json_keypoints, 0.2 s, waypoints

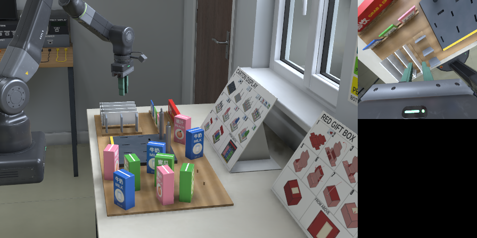R 473 298 971, 0 0 -100, -48 -88 0, 24. Base. Camera 285 -1617 1575, 20 92 -35, 98 -20 2
{"arm": {"points": [472.8, 298.6, 1091.3, 483.6, 317.4, 971.3, 462.4, 278.9, 971.4]}, "base": [0.0, 0.0, 0.000]}

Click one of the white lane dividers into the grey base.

{"arm": {"points": [457.5, 319.5, 1058.5, 459.1, 341.4, 938.5, 454.6, 297.6, 938.5]}, "base": [0.0, -0.1, 0.000]}
